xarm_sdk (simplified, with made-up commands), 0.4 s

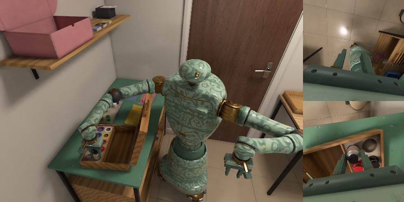R 641 -319 878, -1 -1 -100, 50 -87 1, 38. L 344 369 947, 0 0 -100, 37 -93 0, 41. Base. Camera 944 355 1750, -63 -50 -60, -61 79 -2
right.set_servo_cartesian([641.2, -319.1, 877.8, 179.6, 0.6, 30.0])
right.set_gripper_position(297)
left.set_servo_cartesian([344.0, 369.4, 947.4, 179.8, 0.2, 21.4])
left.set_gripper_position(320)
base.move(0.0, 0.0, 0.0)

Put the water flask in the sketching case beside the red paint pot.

right.set_servo_cartesian([639.5, -319.4, 870.0, 179.6, 0.7, 30.5])
right.set_gripper_position(0)
left.set_servo_cartesian([343.9, 369.4, 947.4, 179.9, 0.2, 21.4])
